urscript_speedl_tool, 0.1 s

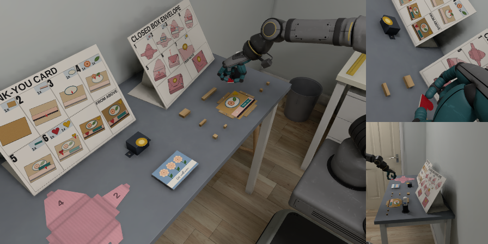R 157 586 811, 0 100 0, -98 0 22, 9, tips 15 24 91, 15 54 91, 6 38 53. Base. Camera 765, 0 69 73, 100 0 0

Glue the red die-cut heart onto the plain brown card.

speedl(in_tool([-0.028, -0.026, 0.026, -0.03, 0.00, -0.95]), a=5)
rq_move(255)
set_thumb([0.000, 0.000, 0.000])
set_index([0.000, 0.000, 0.000])
set_middle([0.000, 0.000, 0.000])
set_base([0.000, 0.000, 0.00])
